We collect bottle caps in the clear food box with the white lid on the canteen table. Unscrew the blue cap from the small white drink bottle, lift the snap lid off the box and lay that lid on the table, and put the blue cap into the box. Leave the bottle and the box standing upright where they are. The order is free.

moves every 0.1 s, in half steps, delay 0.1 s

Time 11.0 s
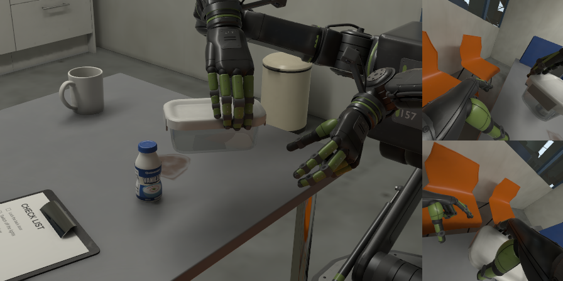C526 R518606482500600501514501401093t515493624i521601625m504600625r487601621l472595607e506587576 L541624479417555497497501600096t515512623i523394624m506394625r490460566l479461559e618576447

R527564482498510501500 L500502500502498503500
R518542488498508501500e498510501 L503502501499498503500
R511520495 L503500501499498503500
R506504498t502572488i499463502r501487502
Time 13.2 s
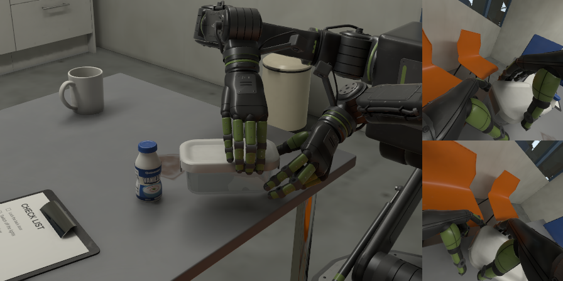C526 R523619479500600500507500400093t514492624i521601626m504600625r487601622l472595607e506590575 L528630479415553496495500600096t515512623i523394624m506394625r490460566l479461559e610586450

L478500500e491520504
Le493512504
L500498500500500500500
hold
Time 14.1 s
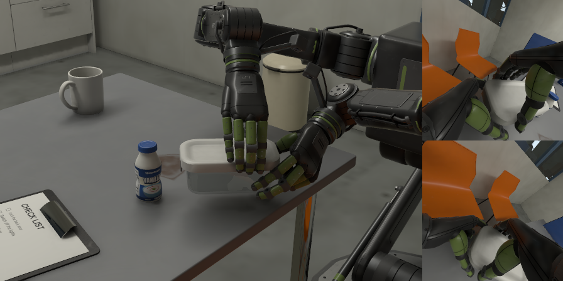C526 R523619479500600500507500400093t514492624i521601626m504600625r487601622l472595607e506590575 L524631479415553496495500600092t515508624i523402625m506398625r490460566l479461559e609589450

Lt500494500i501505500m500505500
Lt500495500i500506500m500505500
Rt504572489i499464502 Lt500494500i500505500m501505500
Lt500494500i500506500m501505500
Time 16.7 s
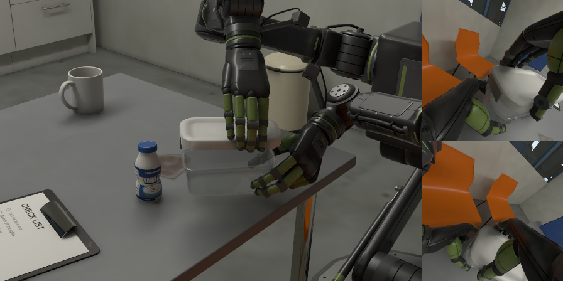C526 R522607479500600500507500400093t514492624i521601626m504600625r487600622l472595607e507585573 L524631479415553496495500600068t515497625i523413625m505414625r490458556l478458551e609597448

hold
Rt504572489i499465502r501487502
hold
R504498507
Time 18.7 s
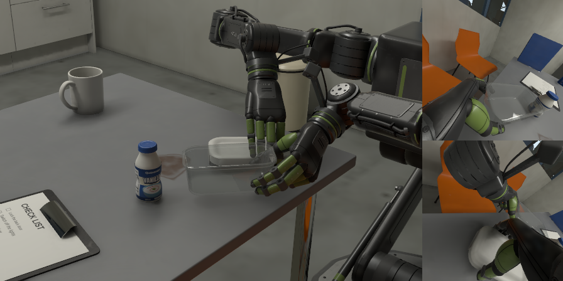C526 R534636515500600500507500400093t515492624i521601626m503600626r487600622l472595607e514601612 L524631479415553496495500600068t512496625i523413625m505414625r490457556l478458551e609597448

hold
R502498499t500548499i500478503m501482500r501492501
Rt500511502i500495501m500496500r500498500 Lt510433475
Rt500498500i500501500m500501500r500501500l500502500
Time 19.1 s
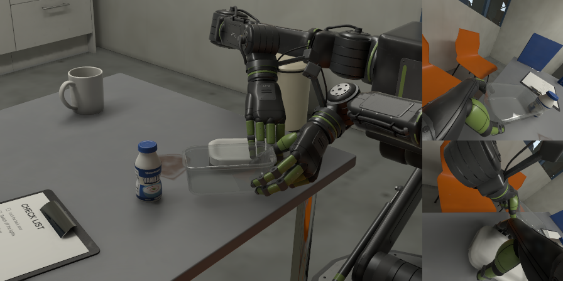C526 R534636515500600500508500400095t516492624i521602625m503601626r487601622l472595607e514601612 L524631479415553496495500600068t513496625i523413625m505414625r490457556l478458551e609597448

R503498501t500497499i500502499m500503500r500503500l500503499
Rt500496499i500505498m500507499r500506499l500507497
Rt500492496i500510495m500511496r500511497l500513492
Rt500492496i500513493
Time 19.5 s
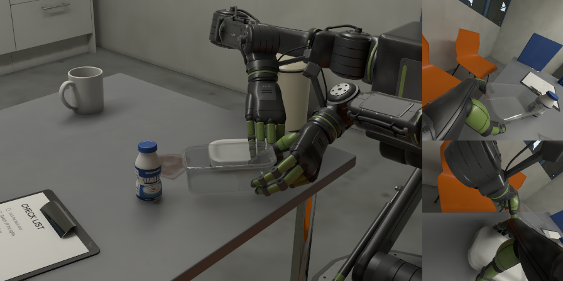C526 R534637515500600500508500400096t515484621i521605624m503608624r487608621l472603603e514601612 L524631479415553496495500600068t514497625i523413625m505414625r490457556l478458551e609597448

Rt500496497i500508495m501504498l500506496
Rt500501500i500503498
Ri500499500l499503498
Rl499504497
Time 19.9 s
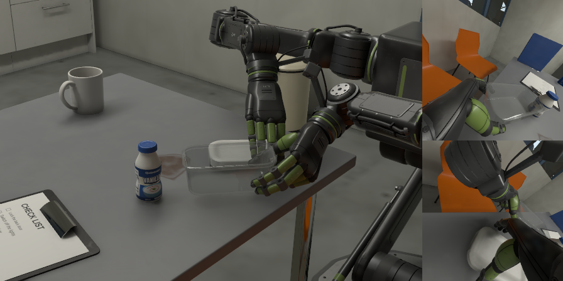C526 R534637515500600500508500400096t515481620i521613621m504612622r487613619l472607600e514601612 L524631479415553496495500600068t514497625i523413625m505414625r490457556l478458551e609597448

Rt500500499i500499500
R502492499
R502474499
R501452497
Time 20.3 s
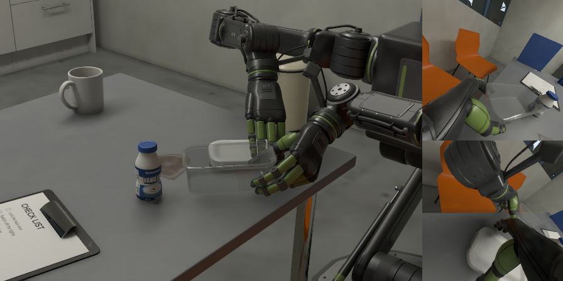C526 R534634515500600500507500400096t515482619i521611621m504612622r487613619l472608600e514600612 L524631479415553496495500600068t514497625i523413625m505414625r490457556l478458551e609597448

R497430492e493476483
R492416481
R484412465
R474416450
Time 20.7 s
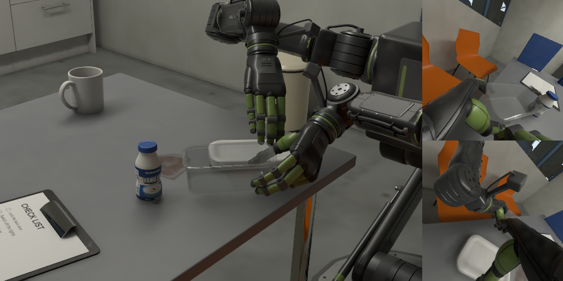C526 R532618511500600500507500400096t515482619i521612621m504612622r487613619l472608600e511594605 L524631479415553496495500600068t514497625i523413625m505414625r490457556l478458551e609597448

R467424440 L502498499
R463436431
R459464421e489470426
R456492416e492480431
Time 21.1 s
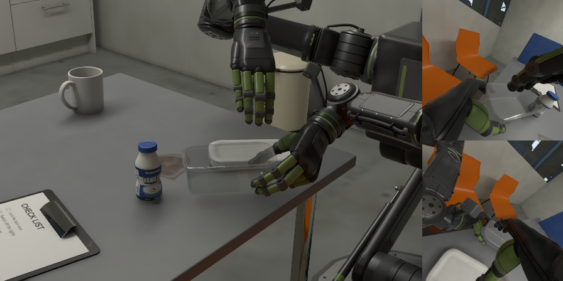C526 R524605496501600501507501400096t515482619i521612621m504612622r487613619l472609599e507587588 L524631479415553496495500600068t514497625i523413625m505414625r490457556l478458551e609597448

R456510416
R461516428
R470514445498502501500
R482510466
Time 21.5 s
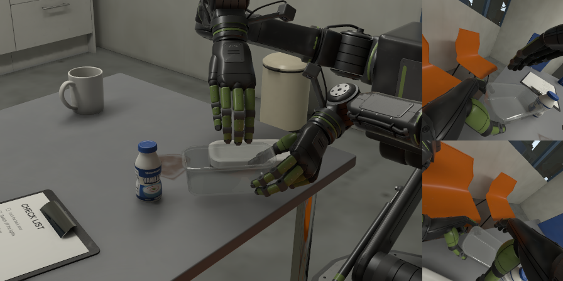C526 R516608480501600501507501400096t515482619i521612621m504612622r487613619l472609599e506586575 L524631479415553496495500600068t514497625i523413625m505414625r490457556l478458551e609597448

R493504486
hold
hold
R512518499t500501501i500499501m500498501r500495502l500498501
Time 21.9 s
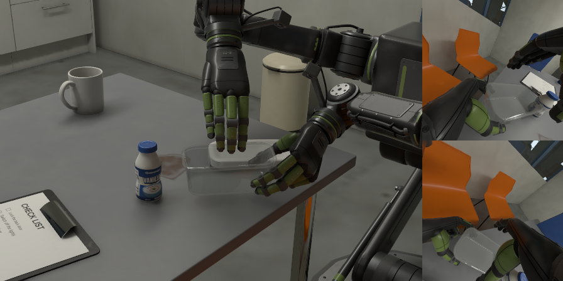C526 R514608478500600500507500400096t515482619i521612621m504612622r487613619l472609599e506586573 L524631479415553496495500600068t514497625i523413625m505414625r490457556l478458551e609597448

R521538498500498500500t500504503i500496503m500495503r500493503l500492505
R522544500i500495503r500493502
R517538500t500506503i500493503m500495502r500495501l500495503
R513534501t500507502i500494502m500495500r500494500l500495502e498508508
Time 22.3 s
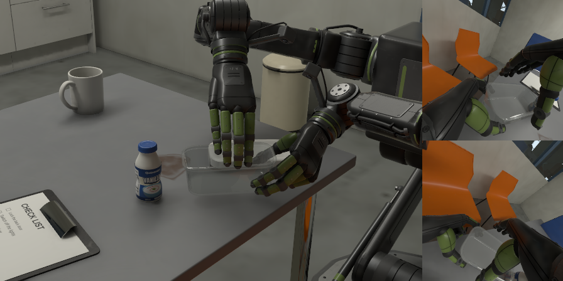C526 R518617478501600500508500400096t515486622i521607624m504607625r487605621l472599605e506590575 L524631479415553496496500600068t514497625i523413625m505414625r490457556l478458551e609597448

R506526501501500502500t500506502m500495500r500495500l500496502
R503514501i500497501m500495500r500495500l500498501
Rt500507501i500493501m500494501r500494500l500494502
Rt500502500i500494500m500494500r500494500l500497501 Lt507433475m500533490
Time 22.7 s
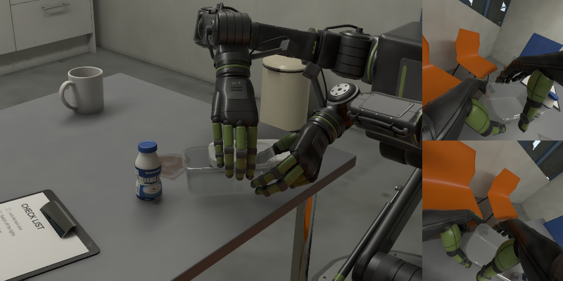C526 R518621478500600501508501400093t515492624i521600626m504600625r487598621l472594607e505591575 L524631479415553496495500600068t514497625i522413625m505414625r490457556l478458551e609597448

Rm500495500r500494500l500497501
Ri500503500m500495500r500500501l500491501
Rm500495500r500501500
Rm500495500
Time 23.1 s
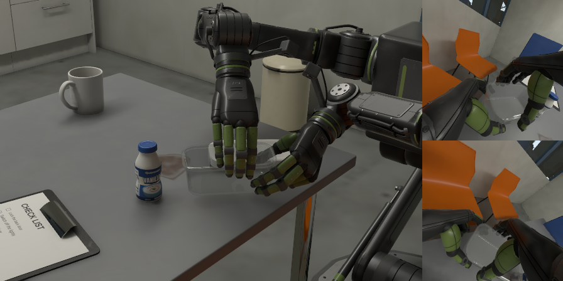C526 R518621478500600501508501400091t515492624i521600626m504594625r487597622l472584609e505591575 L524631479415553496496500600068t514497625i523413625m506414625r490457556l478458551e609597448

Rt500508502i500497501m500499500l500507499
Rt500519503i500491501m500497500r501497500l500510499
Rt500529503i500487502m500494500r501496501
Rt501530502i500487502m500492500r500495501 Lt504447486i499528496m500526494
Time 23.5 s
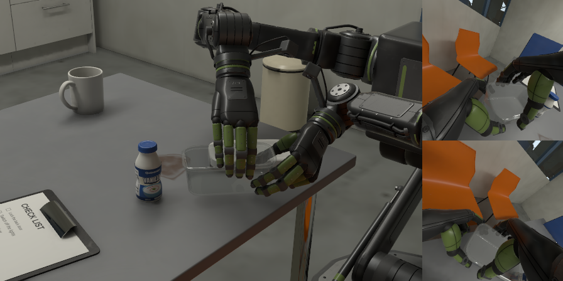C526 R519621478500600501508501400085t515495625i521597626m504594625r488597621l472593608e505591575 L524631479415553496495500600068t514496625i523413625m506414625r490457556l478458551e609597448

Rt501528501m500491499 Lt501481499i500510500m500509499
Lt500502500i500499500m500499500
Rt500527501 Lt500503500i499497500m500497500
Lt500505500i499496500m500496500
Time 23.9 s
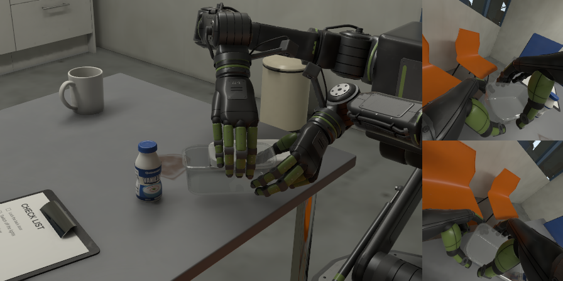C526 R518621478500600501508501400084t516496625i521597626m504594625r487597622l472593608e505591575 L524631479415553496495500600074t514499624i523410625m506411625r490457556l478458551e609597448

Lt501514498i500485499m500483499r500502503l501502502
Lt501512499i501487500m500482500r500503504l500501503
Lt501507499m500490499r500502506l501502505
Lt501500500m500499500l500501503
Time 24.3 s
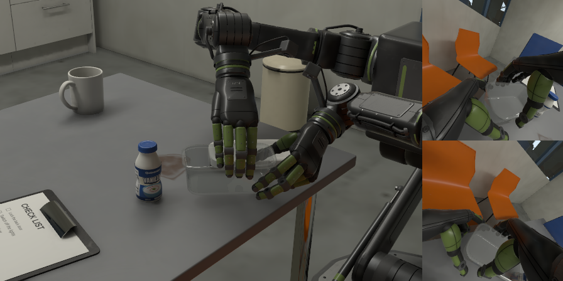C526 R518621478500600501508501400084t516497625i521597626m504594625r487597622l472593608e505591575 L524631479415553496496500600096t515512623i523396625m506394625r490460560l478460554e609597448

Lt500499500
Lt500499500r500500502l500500502
Lr500500502
Lr500500502
Lr500500502l501500502
Rt499526501m500491500 L506498498
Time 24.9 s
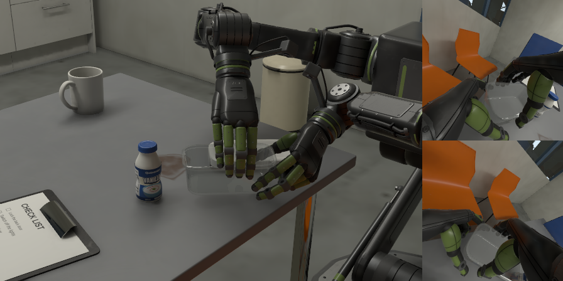C526 R519621478500600501508501400084t516497625i521597626m504594625r487597622l472593608e505591575 L524631479415553496496500600096t515510623i523397625m506395625r490460565l478461558e609597448

L524494500e508482494
L543492503e513462494
L555486504e519446492
R502494503 L562482502e522448493
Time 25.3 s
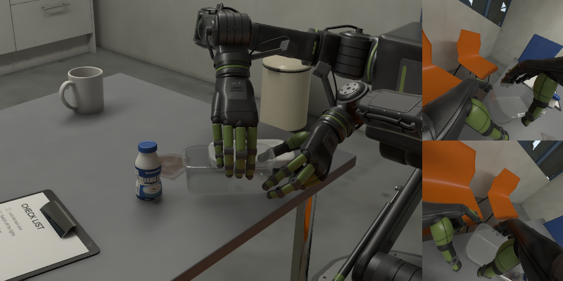C526 R519621478500600501508501400084t516497625i521597626m504594625r487597622l472593608e505591575 L532629480415553496496500600096t515510623i523397625m506395625r490460566l479461559e612590447

R500484517500496500500 L554484502e522456493
R496470534500490500500 L542486501e518460498
R492452556498484501500 L523490502e510474501
R486440572498478501500 Le503490501
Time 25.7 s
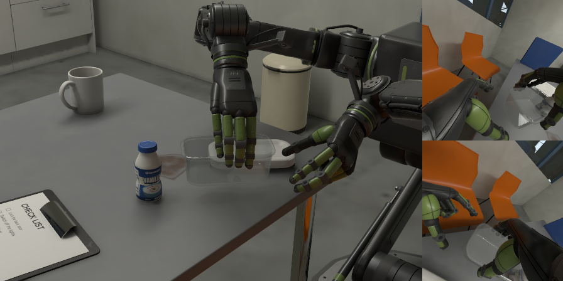C526 R517616485500600500515500401084t516497625i521597626m504594625r487597622l472593608e506590581 L541627480415553496495500600096t515510623i523397625m506395625r490460566l479461559e616582446

R480436581500476500500 L503498501
R473444581500474500500
R455462576500470500500t498525501
R438480569502466499500
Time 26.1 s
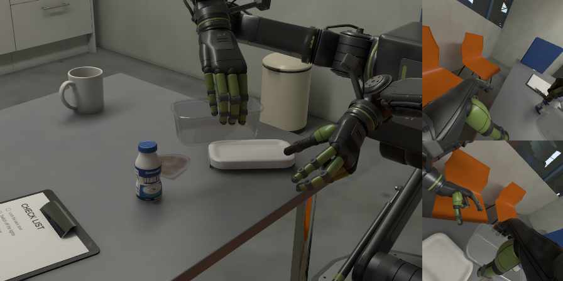C526 R510604502500600499534499406084t516497625i521597626m504594625r487597622l472593608e507591591 L541627480415553496495500600096t515510623i523397625m506395625r490460566l479461559e616581446

R423496561503464501500
R414506555501464502500e498502494
R411518548501464502500e495498479
R412526538501466502500e493498464
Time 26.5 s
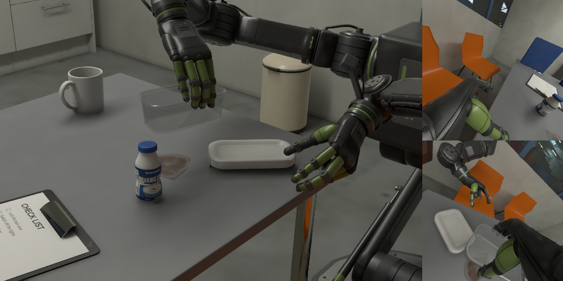C526 R491606514500600500558500419084t515496625i521597626m504594625r487597622l472593608e507592590 L541627480415553496495500600096t515510623i523397625m506395625r490460566l479461559e616581446

R412540523501470502500
R414550508501476502500
R422558499501482502500
R436556495502484503500
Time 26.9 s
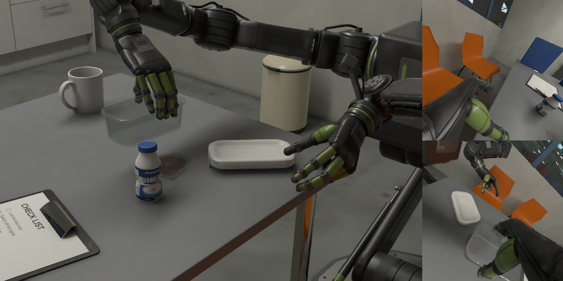C526 R472616517501600500573499431084t515496625i521597626m504594625r487597622l472593608e505593576 L541627480415553496495500600096t515510623i523397625m506395625r490460566l479461559e616581446

R459550496502490503500
R483548497
R497538499
R501524502
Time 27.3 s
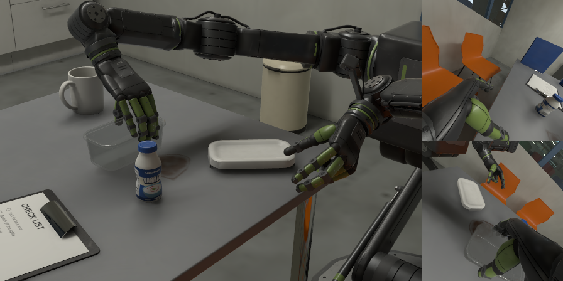C526 R466627516501600500576500435084t515496625i521597626m504594625r487597622l472593608e505596569 L541627480415553496495500600096t515510623i523397625m506395625r490460566l479461559e616581446

R503510501
R503502498
hold
hold
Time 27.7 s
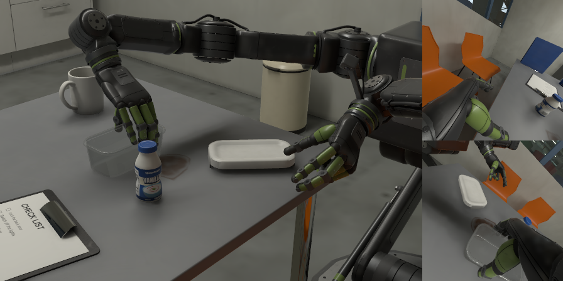C526 R466629516500600500576500435084t515497625i521597626m504594625r487597622l472593608e505597570 L541627480415553496495500600096t515510623i523397625m506395625r490460566l479461559e616581446

Rt500523501i499488501m501492500
Rt500510501i500495501m500496500r500498500
Rt500499500i500501500m500501500r500501500
Rt500498500i500503500m500503500r500503500l500502499
Rt500497500i500504499m500505500r500505500l500504498
Rt500492498i500510496m500515499r500511499l500510495
